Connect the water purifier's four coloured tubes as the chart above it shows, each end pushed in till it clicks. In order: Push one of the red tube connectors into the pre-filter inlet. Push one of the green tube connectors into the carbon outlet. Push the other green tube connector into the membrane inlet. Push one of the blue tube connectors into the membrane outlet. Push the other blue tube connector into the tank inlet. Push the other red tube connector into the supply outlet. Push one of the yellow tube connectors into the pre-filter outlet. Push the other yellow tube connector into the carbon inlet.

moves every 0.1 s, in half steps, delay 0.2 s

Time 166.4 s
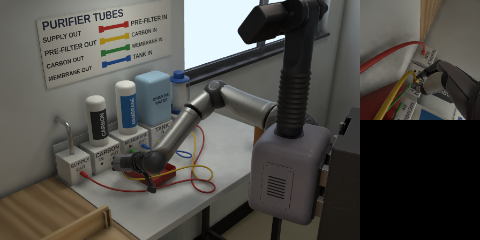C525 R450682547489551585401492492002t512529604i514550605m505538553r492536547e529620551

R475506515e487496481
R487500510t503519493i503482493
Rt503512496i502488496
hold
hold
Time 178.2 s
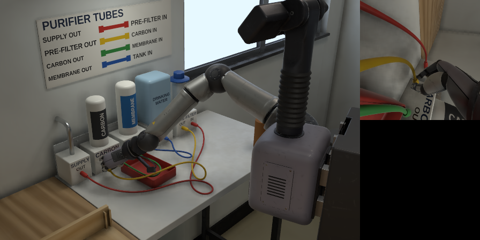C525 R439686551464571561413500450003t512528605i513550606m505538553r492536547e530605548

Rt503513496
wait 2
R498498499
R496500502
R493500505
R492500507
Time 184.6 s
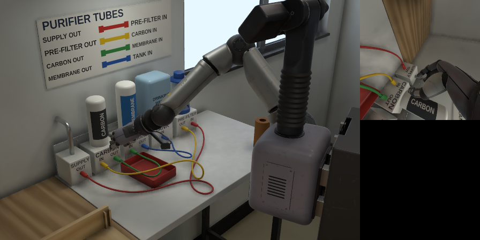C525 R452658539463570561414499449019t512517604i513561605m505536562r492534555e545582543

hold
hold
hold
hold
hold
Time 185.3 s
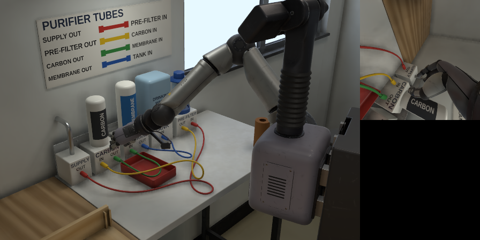C525 R452658539463570561414499449019t512517604i513561605m505536562r492534555e545582543

done
